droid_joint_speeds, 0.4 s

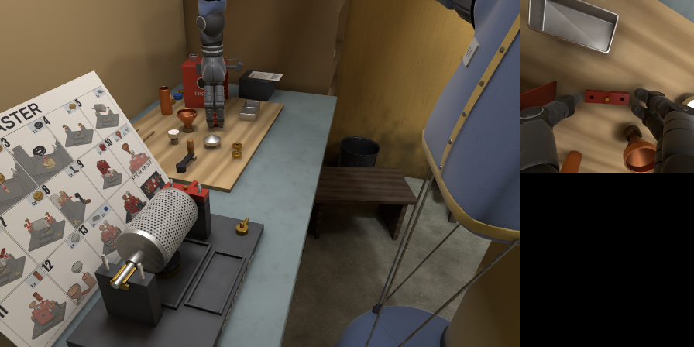R joints 114 46 -126 109 -68 10 45, 724 -318 840, -1 1 -100, -26 96 1, 87, tips 0 -55 177, 15 54 178, -15 54 178. Torso joints 606. Camera 420 673 1293, 13 -83 -55, -98 -18 3

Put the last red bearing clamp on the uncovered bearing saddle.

[-0.02, 0.00, 0.00, 0.00, 0.01, -0.02, 0.00, 0.42, 0.000, 0.000, 0.000, 0.000, 0.000, 0.000, 0.000, 0.000, 0.000, 0.000]
